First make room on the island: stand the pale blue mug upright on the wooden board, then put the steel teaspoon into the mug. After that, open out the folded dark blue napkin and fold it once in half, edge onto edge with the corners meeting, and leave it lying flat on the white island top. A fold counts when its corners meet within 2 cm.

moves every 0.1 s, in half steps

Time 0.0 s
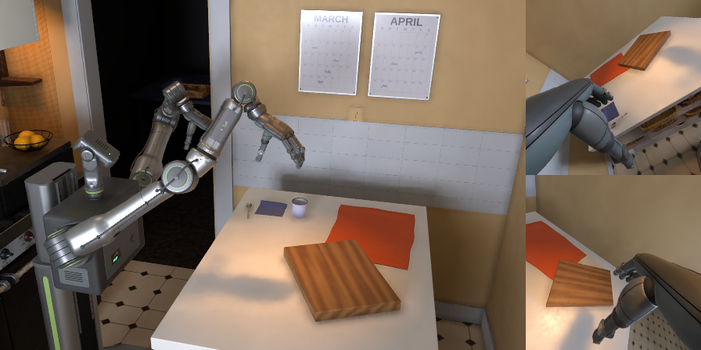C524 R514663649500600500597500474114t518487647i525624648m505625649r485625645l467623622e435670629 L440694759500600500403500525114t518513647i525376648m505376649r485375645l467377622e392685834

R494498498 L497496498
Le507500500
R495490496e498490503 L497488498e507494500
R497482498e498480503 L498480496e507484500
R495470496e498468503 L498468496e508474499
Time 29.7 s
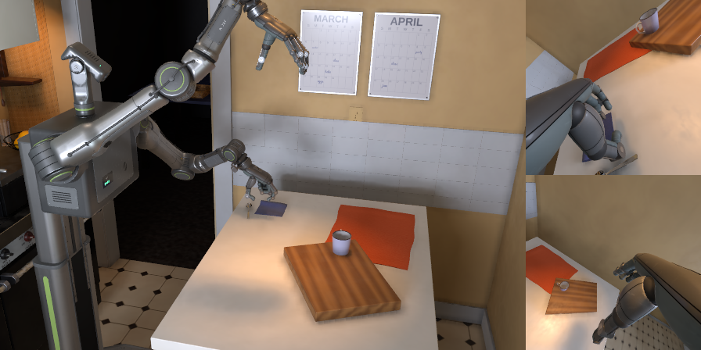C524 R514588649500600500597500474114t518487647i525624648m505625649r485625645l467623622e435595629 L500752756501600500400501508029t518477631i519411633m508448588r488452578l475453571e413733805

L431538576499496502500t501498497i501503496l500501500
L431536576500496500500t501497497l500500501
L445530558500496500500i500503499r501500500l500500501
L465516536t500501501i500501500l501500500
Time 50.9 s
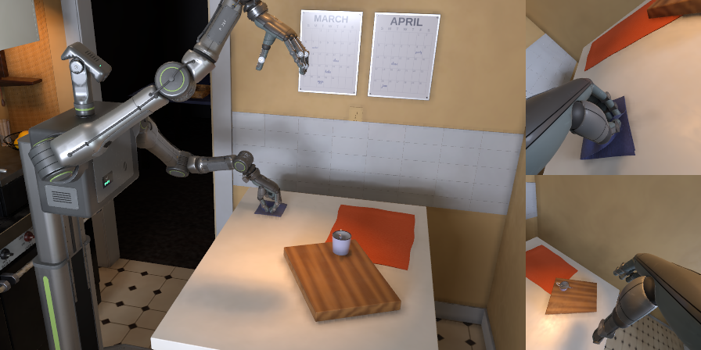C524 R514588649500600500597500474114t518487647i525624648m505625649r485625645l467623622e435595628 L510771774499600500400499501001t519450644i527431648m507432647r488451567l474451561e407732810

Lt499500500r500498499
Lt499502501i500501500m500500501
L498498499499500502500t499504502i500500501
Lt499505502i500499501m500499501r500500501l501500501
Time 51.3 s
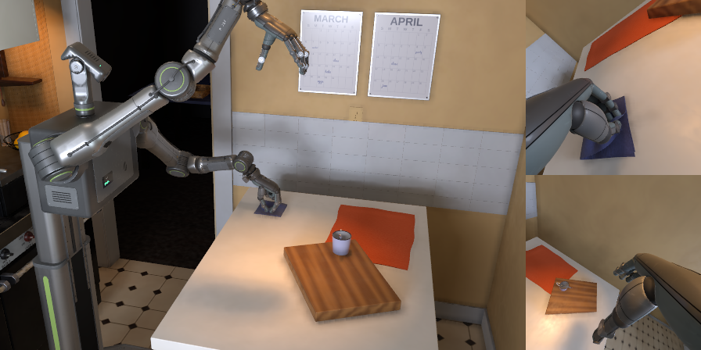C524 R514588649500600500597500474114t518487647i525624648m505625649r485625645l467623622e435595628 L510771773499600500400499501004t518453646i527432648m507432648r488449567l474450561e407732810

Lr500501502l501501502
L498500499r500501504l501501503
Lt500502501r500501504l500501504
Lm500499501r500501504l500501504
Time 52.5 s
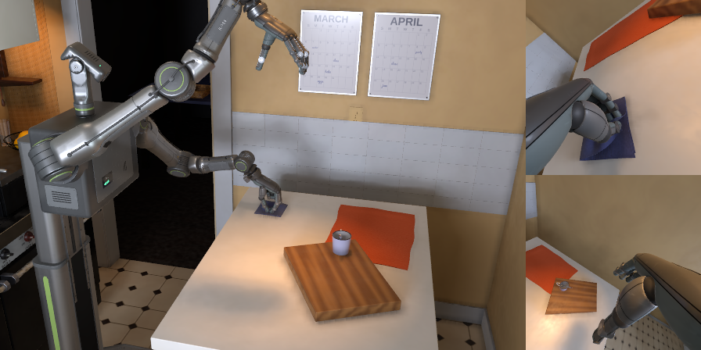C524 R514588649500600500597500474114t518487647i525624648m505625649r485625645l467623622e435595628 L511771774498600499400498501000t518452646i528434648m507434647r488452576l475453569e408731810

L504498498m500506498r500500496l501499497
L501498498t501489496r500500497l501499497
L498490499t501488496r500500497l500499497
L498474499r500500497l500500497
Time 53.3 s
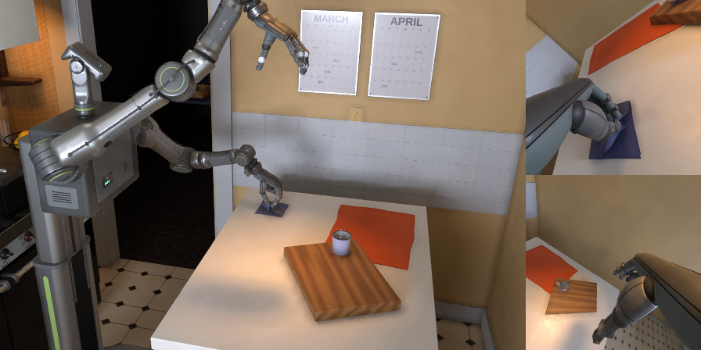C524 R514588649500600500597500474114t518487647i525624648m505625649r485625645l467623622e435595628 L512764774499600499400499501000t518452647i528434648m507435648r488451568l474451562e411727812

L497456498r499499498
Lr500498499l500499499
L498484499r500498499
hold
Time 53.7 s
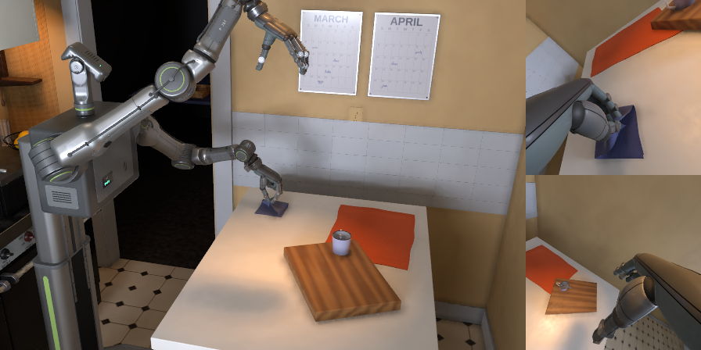C524 R514588649500600500597500474114t518487647i525624648m505625649r485625645l467623622e435595628 L512759774498600499400498501000t518452647i527434648m507435648r488449567l474450560e412724815

hold
hold
hold
Rr500498500
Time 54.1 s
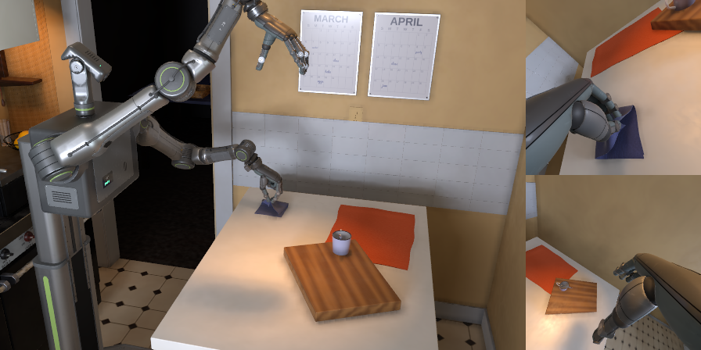C524 R514588649500600500597500474114t518487647i525624648m505625649r485625645l467623622e435595628 L512759774498600499400498501000t518452647i527434648m507435648r488449567l474450560e412724815

Ri501500500m501500500r500477500l501491504
Ri503500500m502500500r501439483l504458506
Rm502500500r503429448l508429483
Rm502500500r502455439l507439452
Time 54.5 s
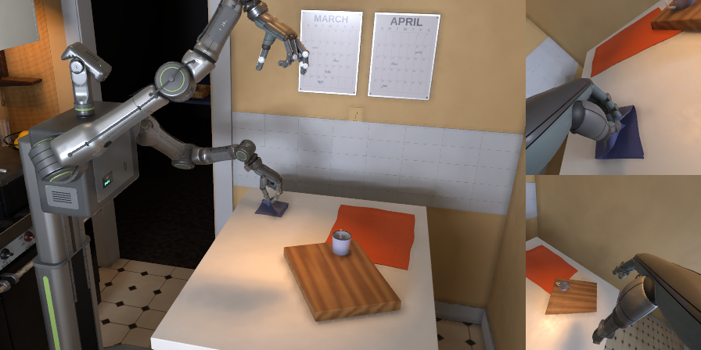C524 R514588649500600500597500474114t518487647i528624648m507625649r487551608l473560617e435595628 L512759774498600499400498501000t518452647i527434648m507435648r488449567l474450560e412724815

Rr501487457l503471447
Rr501500484l501497468
Rr501500495l500501492
R496504495501500498500t500502501i500498501m500498500l501501496 L498492499
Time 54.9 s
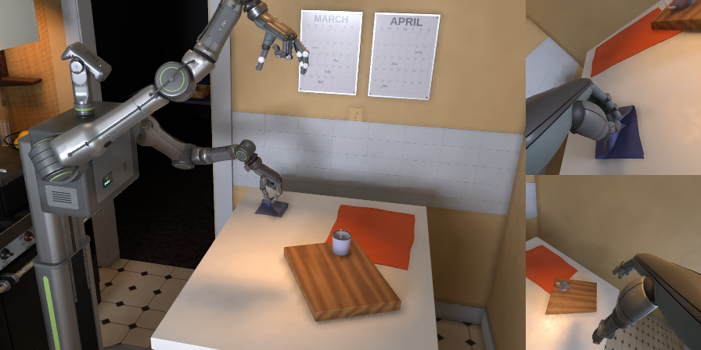C524 R514588649500600500597500474114t518487647i528624648m508625649r488548579l474546574e435595628 L512759774498600499400498501000t518452647i527434648m507435648r488449567l474450560e412724815

R514526485506504495500t500503501i500496501 L501460498498502496500
R534552473512506491500t500512503i500492502m500494501r500500497l501500497 L507422498495504494500
R551572461516510489500t500503501i500497500m500498500r499500500l500500499 L511392496492504491500
R556580457516510489500t500503501i500499500m500498500r499500500 L515380494490504490500
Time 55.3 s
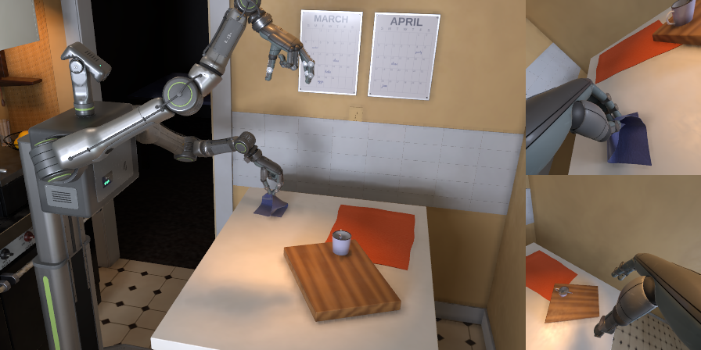C524 R520596645505600506596497471107t518494649i528618650m508620649r488548578l475547571e441605624 L513747773502600496400502503000t518452647i527434648m507435648r488449567l474450560e415717819

R556580457517510488500t500516502i500493501m500491500r500501498l500500498 L515378494490504490500
R551580461517510488500t500500499i500499499m500498499r500500501l501500500 L514378495490506490500
R548580461517512488500t500498498i500499499m500497499 L512378497489506491500
R546582460517512488500t500495499i500502500m500497500r500500501l500500501 L512378497489504491500
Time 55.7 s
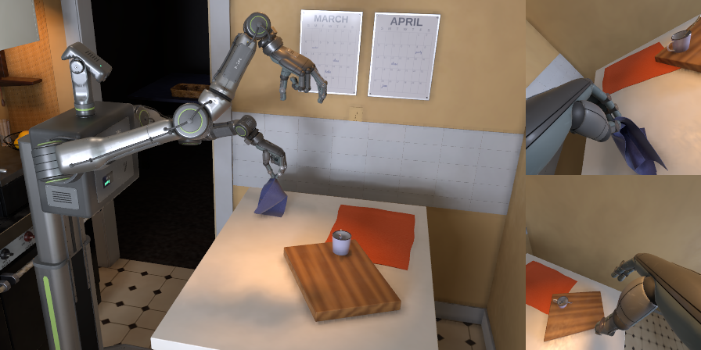C524 R530610639512598515593494464100t518497648i528615649m508615649r488548579l475547571e447621617 L516727772507599491400508506000t518452647i527434648m507435648r488449567l474450560e418701827

R545586459517512488500t500517501i500492501m500487500r500501498l500500498 L512378497489504491500
R540588458518512486500t500501500i500497500m500497501r501500500l500500501 L512380494490504490500
R534592456518512486500t500498499m500499500r500500501l500500501 L510384487490504490500
R530592455520512487500t500496498i500499499m500501500 L508386476487504490500
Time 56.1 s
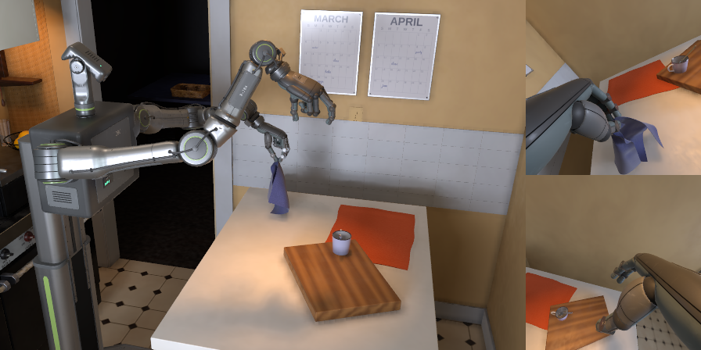C524 R538625633521595524590491457092t518501649i528612650m508609649r488548578l474547571e451639610 L519708771512598485401513507000t518452647i527434648m507435648r488449567l474450560e421684833

R524594456520512487500t500500499m500498500 L505394461485504491500
R521594456521514486500t500503500i500496500m500496500 L502400446482502491500
R514596455521514486500t500505500i500495500m500496500 L498410428480502490500
R510598455521514486500t500509500i500496500m500496499r500500499l501500499 L494418412477500490500
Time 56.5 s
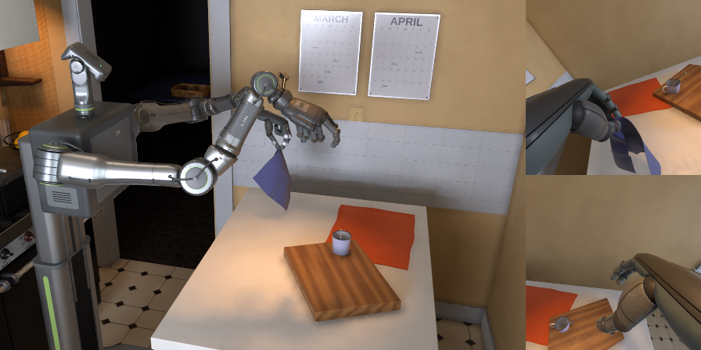C524 R543640626530589533586490449082t518506648i528606649m508605649r488548579l474547571e452658604 L520691761517595475402520507000t518452647i527434648m507435648r488449567l474450560e425676833

R503598454523514487500t500499500i501500500m500499500r500499500l501500500 L489426396473500489500
R497598455523514487500t499500500i500498500m500497500r500500501 L488430385472500491500
R490598454523514487500t500503500i500495500m500495500r500500501 L486432378472500491500
R481598453521514486500t500506500i500496500m500495500 L487432376472500491500
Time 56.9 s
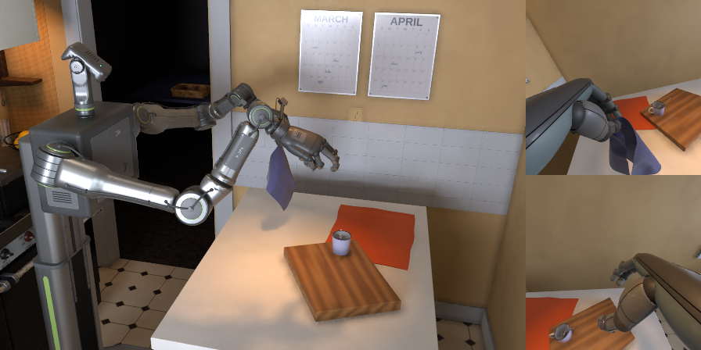C524 R543657620540582541580491441075t518509648i528602649m507601649r488548579l475547571e448679598 L519680742522589460403526503000t518452647i527434648m507435648r488449567l474450560e434681825

R474596452522516484500t500504500i500495500m500495500 L488434377473498489500
R468594453524516486500t500504500i500495500m500495500 L488436377473498489500
R461592455524516486500m500495500 L492442380475498490500
R453590456524514486500t500505500i500495500m500495500 L496448381478498493500
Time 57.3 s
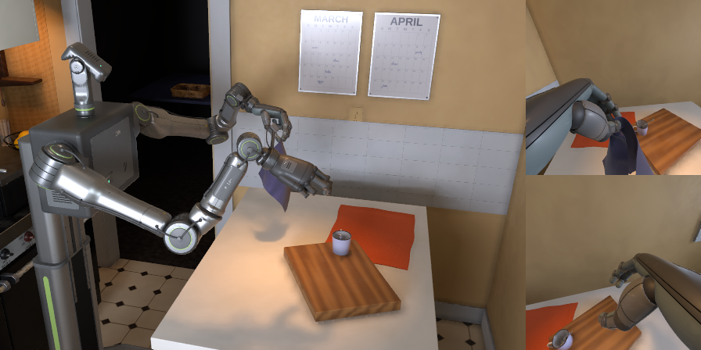C524 R539672612551572547574492433064t518514648i528597649m507594649r488548579l475547571e440700594 L519669722528581448405531497000t518452647i527434648m507435648r488449567l474450560e449691810

R447586457524514486500i500495500m500495500 L503456381482496494500
R439582458524514486500t500505500i500495500m500495500 L508464382486494495500
R435580457523516487500t500504500i500495500m500496500 L512472383491490495500
R429578458521516486500t500505500i500495500m500496500 L517480387494488498500
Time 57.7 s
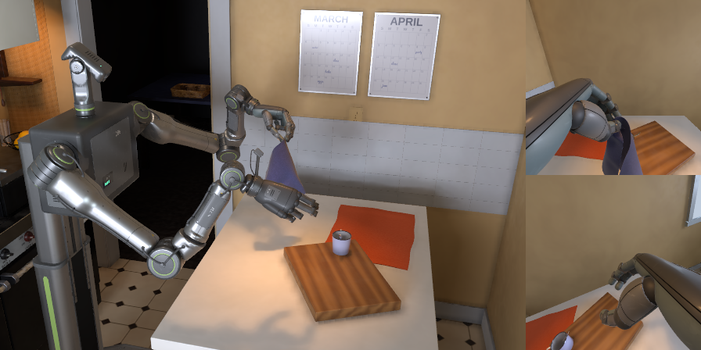C524 R530686605561561551567496426052t518519648i528590649m507588649r488548579l475547571e427720591 L521664702532575443406533491000t518452647i527434648m507435648r488449567l474450560e464701782

R425576460522516484500t500504500i500495500m500496500 L522486390497488498500
R428572462521514486500t500505500i500495500 L525492393498486499500
R447550474516510489500t500505500i500497500 L529496394501486498500
Rt500503500m500499500r500500499 L529498394503486500500
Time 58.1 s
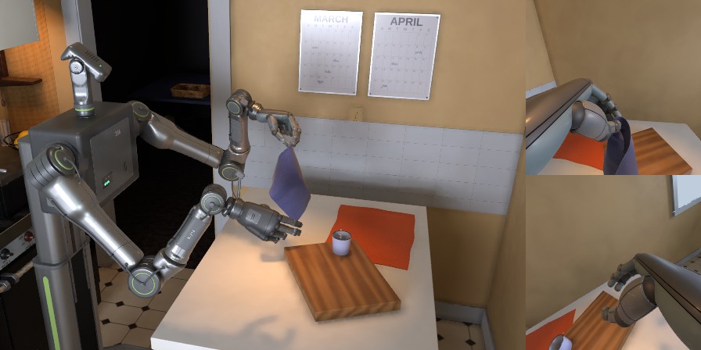C524 R520696600569550552561499421042t518525648i528585649m507585649r488548579l475547571e412736590 L526662684537575444407534484000t518452647i527434648m507435648r488449567l474450560e470708749

Rt501512498i499494499m500494499r500500497l500500498 L532500393503486500500
Rt500501500i500499500m501500500r500500499l500499500 L532500396503484500500
Ri500501500m500501500r500500501l500500501 L532500396503484500500
R497498500l500500501 L531500395503484500500
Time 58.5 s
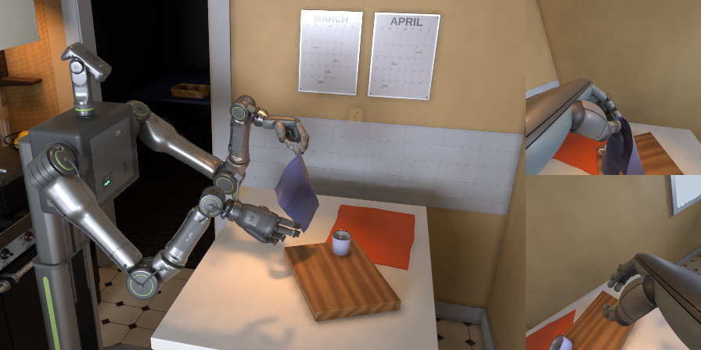C524 R520697599569550552560500420039t518527648i528583649m508584649r488548578l475546571e411737590 L532663667540576448408533477000t518452647i527434648m507435648r488449567l474450560e468709720

L531498395504484498500
Ri500501500 L532500396504484498500
L534498397502484497500
L534500397501484498500
